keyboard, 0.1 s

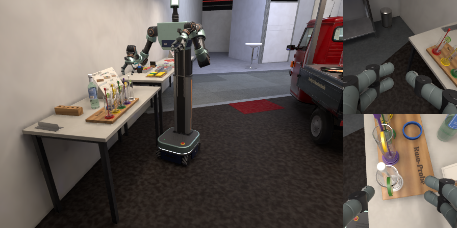R -410 362 1900, -15 88 -46, -95 0 30, 68, tips 0 -44 146, 12 42 147, -12 42 147. L 22 132 1544, -51 64 -58, -75 0 66, 16, tips 0 17 145, 12 -16 147, -12 -16 147. Base. Camera 1430, -1 38 93, 100 2 0

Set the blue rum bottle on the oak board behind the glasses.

R> a18 r9 s3 k3 e2 j1 z21 L> x1
